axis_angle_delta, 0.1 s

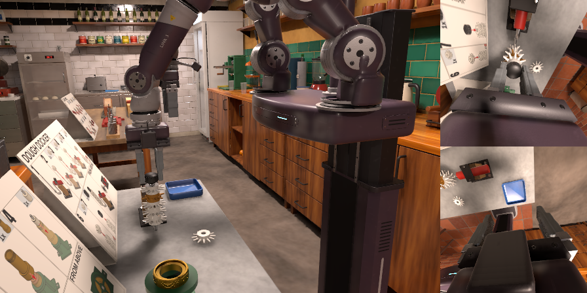R 379 -232 277, 0 1 -100, 0 -100 -1, 94. L 472 24 164, 0 0 -100, -100 1 0, 31. Base. Camera 519 760 420, -28 -93 -26, -96 29 -3

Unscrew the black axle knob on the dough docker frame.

right position: 0.0 0.0 0.0
left position: -0.1 -0.1 0.0; rotation: 0.00 0.00 1.00 27.7; gripper: 1.8
base: 0.0 0.0 0.0
